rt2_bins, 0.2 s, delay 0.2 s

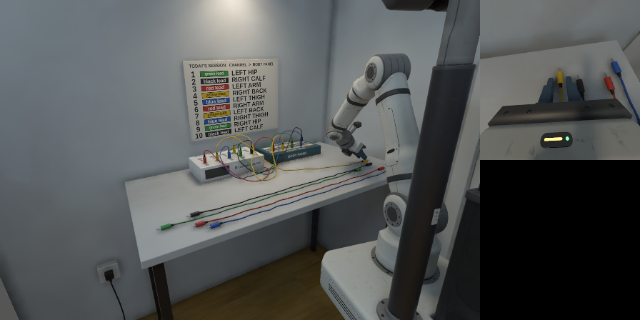R 561 -243 34, 12 -75 -65, -99 -16 1, 23. Base. Camera -399 573 427, 92 -22 -32, -24 -97 -4

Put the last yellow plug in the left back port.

0 128 125 125 128 128 128 201 128 128 128
